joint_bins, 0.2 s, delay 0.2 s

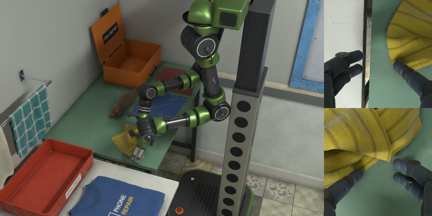R joints -53 9 87 20 -71 127, 362 169 22, 14 -13 -98, 19 -97 15, 44, tips 0 -31 146, 12 30 146, -12 30 146. L joints 43 -23 117 31 -106 44, 306 346 24, 26 17 -95, -4 -98 -18, 46, tips 0 32 146, 12 -31 147, -12 -31 147. Torso joints 680. Base. Camera -278 1647 1401, 27 -75 -60, -94 -34 1

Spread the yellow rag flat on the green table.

128 129 118 129 137 124 94 128 128 128 128 128 128 128 128 128 128 128 128 128 128 128 93 128 127 127 128 128 128 128 128 128 140 128 128 128
